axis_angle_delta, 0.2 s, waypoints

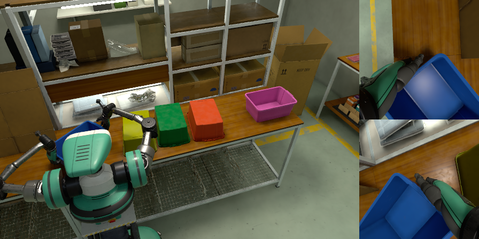R 608 8 151, -24 80 -55, 63 -30 -72, 0, tips 65 96 80, 23 82 105, 5 86 111, -13 79 105, -32 68 91. L 458 237 144, 56 -49 -67, 25 -68 69, 0, tips 65 -95 80, 23 -82 105, 5 -85 111, -14 -79 105, -32 -69 91. Base. Camera -886 -185 1401, 73 -21 -65, -29 -96 -3

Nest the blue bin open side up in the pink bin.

right position: -0.3 0.5 1.3; rotation: 0.68 0.18 0.71 0.5; thumb: -0.1 0.0 0.0; index: 0.0 -0.2 0.0; middle: 0.0 -0.1 0.0; ring: 0.0 0.0 0.1; little: 0.0 0.0 0.0
left position: 0.1 -0.2 1.3; rotation: -0.68 -0.60 -0.42 0.4; thumb: -0.1 0.0 0.0; index: 0.0 0.1 0.0; middle: 0.0 0.2 0.1; ring: 0.0 0.1 0.1; little: 0.0 0.1 -0.1
base: 0.0 0.0 0.0
